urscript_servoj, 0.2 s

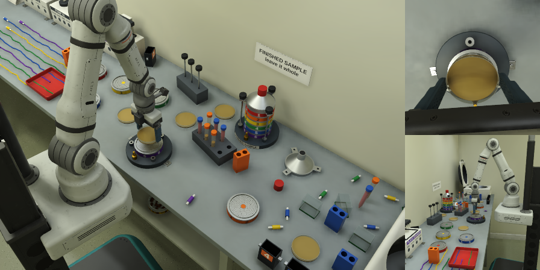R joints -20 21 142 -1 17 10, 363 109 96, 0 0 -100, 19 -98 0, 88. Torso joints 531. Base. Camera -146 -852 1203, 43 54 -72, 79 -62 0
servoj([-0.3476, 0.3603, 2.4823, -0.0137, 0.2973, 0.1704])
rq_move(52)
set_torso([0.531])
set_base([0.000, 0.000, 0.0000])

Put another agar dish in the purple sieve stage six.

servoj([-0.3455, 0.3609, 2.4826, -0.0055, 0.2952, 0.1596])
rq_move(58)
